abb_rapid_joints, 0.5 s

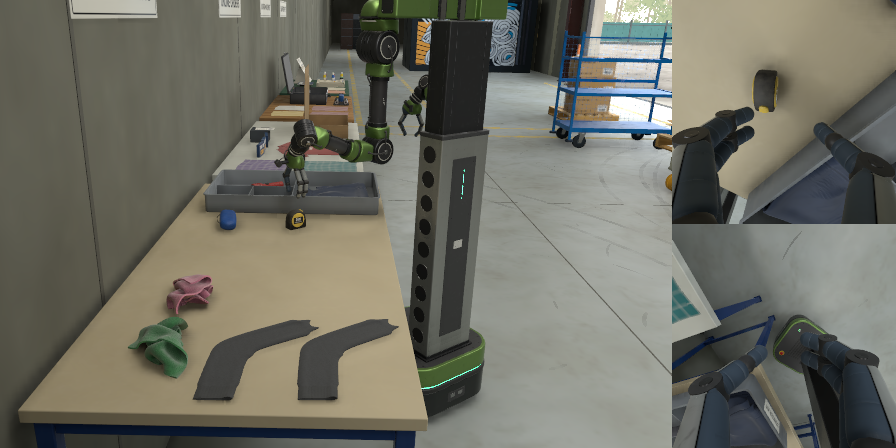R joints 19 -6 136 34 -104 137, 407 -270 1047, 0 0 -100, -77 -64 0, 36, tips 0 -27 146, 12 26 147, -12 26 147. L joints 92 -8 120 43 -108 103, 142 539 951, 1 0 -100, 100 0 1, 65, tips 0 42 145, 12 -41 147, -12 -40 146. Torso joints 713. Base. Camera -1671 1680 1556, 76 -56 -32, -59 -81 2
T_ROB_R: MoveAbsJ [19.1,-5.5,135.8,34.5,-104.1,137.5], vmax, fine, tool0;
T_ROB_R: g_MoveTo 36.0;
T_ROB_R: Set_thumb [0.0,-27.1,145.7];
T_ROB_R: Set_index [11.5,26.1,146.8];
T_ROB_R: Set_middle [-11.5,25.8,146.8];
T_ROB_L: MoveAbsJ [92.1,-7.5,119.9,43.2,-108.4,103.5], vmax, fine, tool0;
T_ROB_L: g_MoveTo 65.4;
T_ROB_L: Set_thumb [0.0,42.0,145.4];
T_ROB_L: Set_index [11.5,-40.6,146.7];
T_ROB_L: Set_middle [-11.5,-40.5,146.5];
Set_torso [712.8];
Set_base [0.0,0.0,0.0];

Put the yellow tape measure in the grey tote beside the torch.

T_ROB_R: g_MoveTo 36.7;
T_ROB_R: Set_thumb [0.0,-27.4,145.8];
T_ROB_R: Set_index [11.5,26.5,146.9];
T_ROB_R: Set_middle [-11.5,26.4,147.1];
T_ROB_L: MoveAbsJ [96.1,-6.5,113.6,41.8,-107.4,96.2], vmax, fine, tool0;
T_ROB_L: g_MoveTo 66.2;
T_ROB_L: Set_thumb [0.0,42.5,145.3];
T_ROB_L: Set_index [11.5,-40.9,146.7];
T_ROB_L: Set_middle [-11.5,-40.8,146.5];
Set_base [0.0,0.1,0.0];
